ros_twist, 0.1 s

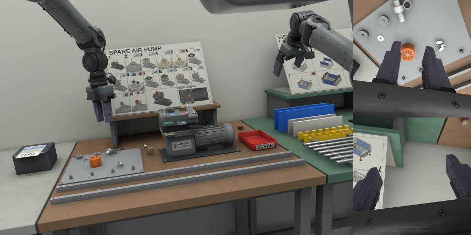R 416 -288 1135, 60 -8 -79, -17 96 -23, 94. L 416 441 1021, 0 -1 -100, -68 -74 1, 33. Base. Camera -669 340 1268, 96 -15 -24, -17 -98 -9

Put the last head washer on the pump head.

right_twist: {linear: {x: 0.000, y: 0.000, z: 0.000}, angular: {x: 0.00, y: 0.00, z: 0.00}}
right_gripper: {position: 0.094}
left_twist: {linear: {x: 0.027, y: 0.187, z: -0.154}, angular: {x: 0.02, y: -0.04, z: -0.08}}
left_gripper: {position: 0.033}
cmd_vel: {linear: {x: 0.000, y: 0.000}, angular: {z: 0.00}}
